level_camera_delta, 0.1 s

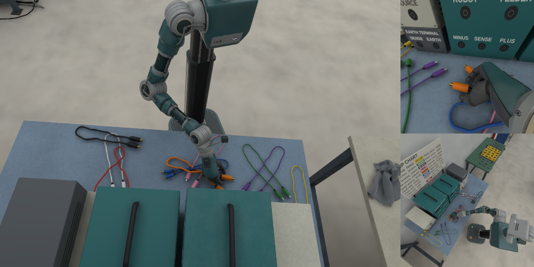R 188 1090 392, 59 80 -9, -15 0 -99, 20, tips 15 22 125, 15 71 125, 7 43 74, -10 40 66, -21 39 60. Base. Camera 1108, 7 87 49, 100 -8 0

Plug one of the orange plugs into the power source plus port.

R500500500500500500495t500505499i500498500m500500500r499500500l500500500 B500500500
